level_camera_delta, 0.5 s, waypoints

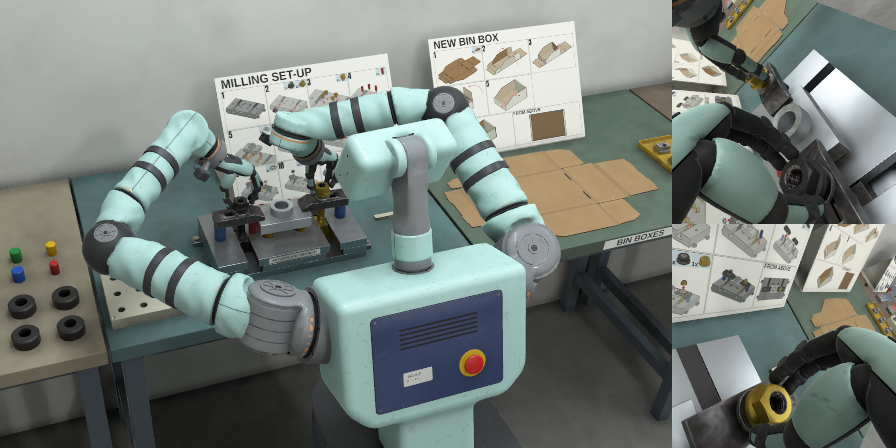R 11 997 1463, 0 100 0, 70 -1 71, 34, tips 11 15 104, 20 61 105, 5 62 105. L -152 998 1402, 0 100 0, -90 0 -43, 34, tips 17 -14 105, 20 -60 105, 5 -62 105. Base. Camera 1135, 2 60 80, 100 -4 0

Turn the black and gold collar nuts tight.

R502501500500500500503t501499500i500503500m500502500 L500500500500500500502t496500500i500496500m500498500 B500500500
